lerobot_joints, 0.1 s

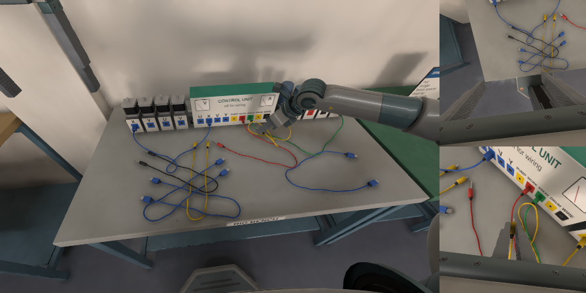R joints 78 57 -86 112 -109 58 21, 647 -247 79, 39 30 -87, 61 -80 -1, 12. L joints 141 48 -107 113 129 -98 62, 456 256 423, 0 0 -100, 0 -100 0, 128. Torso joints 728. Base. Camera 133 -10 590, 65 -8 -75, -12 -99 0
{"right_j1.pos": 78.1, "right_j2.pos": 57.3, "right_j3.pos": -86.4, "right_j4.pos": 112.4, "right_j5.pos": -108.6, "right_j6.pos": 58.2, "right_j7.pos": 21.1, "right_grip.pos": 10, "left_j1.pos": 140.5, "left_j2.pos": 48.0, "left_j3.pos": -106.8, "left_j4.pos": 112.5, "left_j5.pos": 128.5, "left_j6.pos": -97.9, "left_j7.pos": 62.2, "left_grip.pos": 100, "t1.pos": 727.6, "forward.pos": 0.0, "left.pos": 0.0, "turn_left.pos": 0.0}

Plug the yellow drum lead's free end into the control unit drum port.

{"right_j1.pos": 78.1, "right_j2.pos": 52.4, "right_j3.pos": -86.4, "right_j4.pos": 109.8, "right_j5.pos": -121.6, "right_j6.pos": 66.3, "right_j7.pos": 50.3, "right_grip.pos": 0, "left_j1.pos": 140.5, "left_j2.pos": 48.1, "left_j3.pos": -106.9, "left_j4.pos": 112.6, "left_j5.pos": 128.4, "left_j6.pos": -97.8, "left_j7.pos": 62.2, "left_grip.pos": 100, "t1.pos": 728.6, "forward.pos": 0.1, "left.pos": 0.0, "turn_left.pos": 0.0}
